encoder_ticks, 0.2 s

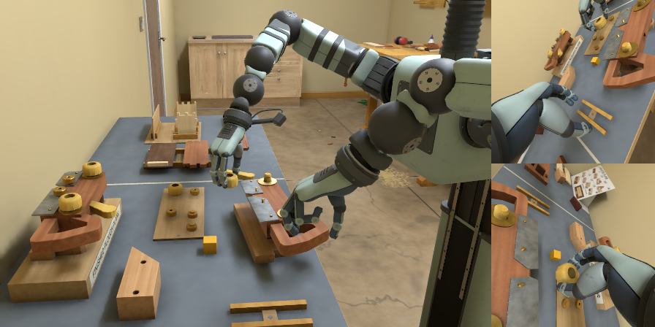R joints 121 36 60 110 39 0 -57, 511 -79 986, 0 -1 -100, 73 68 0, 32, tips 13 17 104, 20 63 105, 5 62 105, -9 36 46. L joints 141 65 53 131 54 -1 -53, 435 216 1019, -1 -1 -100, -87 49 0, 46, tips 13 -10 105, 20 -69 106, 5 -68 105, -9 -34 55. Torso joints 726. Base. Camera 675 746 1357, -22 -90 -37, -97 24 0
3430,2454,2726,3297,2493,2044,1402,32,13,17,104,20,63,105,5,62,105,-9,36,46,3649,2787,2655,3535,2662,2041,1449,46,13,-10,105,20,-69,106,5,-68,105,-9,-34,55,726,0,0,2048

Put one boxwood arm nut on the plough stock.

3451,2411,2753,3359,2501,2064,1465,18,14,34,100,19,52,103,5,54,103,-9,36,46,3649,2787,2654,3535,2662,2041,1449,47,13,-10,105,20,-69,106,5,-68,105,-9,-34,55,726,0,0,2048
